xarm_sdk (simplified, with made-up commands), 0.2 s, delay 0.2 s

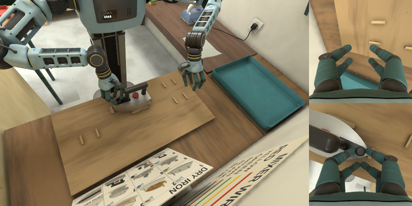R 387 -139 885, 31 13 -94, 38 -93 -1, 20, tips 18 -18 130, 19 18 131, -19 7 127, -19 -8 127. L 503 230 935, 43 0 -91, -91 0 -43, 40, tips 19 28 131, 19 -28 131, -19 -28 131, -19 28 131. Base. Camera 803 -248 1507, -42 36 -83, 49 86 13
right.set_servo_cartesian([386.7, -138.7, 884.9, -179.7, -19.9, 22.0])
right.set_gripper_position(153)
right.move_thumb(18.3, -18.1, 130.3)
right.move_index(18.6, 18.3, 130.8)
right.move_middle(-18.6, 7.2, 127.2)
right.move_ring(-18.6, -8.1, 126.8)
left.set_servo_cartesian([503.1, 230.1, 934.6, -154.8, -0.3, -89.9])
left.set_gripper_position(304)
left.move_thumb(18.8, 28.3, 131.0)
left.move_index(18.6, -27.9, 131.0)
left.move_middle(-18.6, -28.0, 131.2)
left.move_ring(-18.6, 28.1, 130.9)
base.move(0.0, 0.0, 0.0)

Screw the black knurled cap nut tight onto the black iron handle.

right.set_servo_cartesian([398.8, -150.1, 884.4, -179.5, -20.0, 71.0])
right.set_gripper_position(169)
right.move_thumb(18.6, -19.5, 130.2)
right.move_index(18.6, 18.8, 130.3)
right.move_middle(-18.6, 12.8, 128.0)
right.move_ring(-18.6, -12.8, 127.8)
left.set_servo_cartesian([502.8, 229.9, 934.7, -154.8, -0.3, -89.9])
left.set_gripper_position(308)
left.move_index(18.6, -28.4, 130.8)
left.move_middle(-18.6, -28.5, 131.0)
left.move_ring(-18.6, 28.3, 130.9)
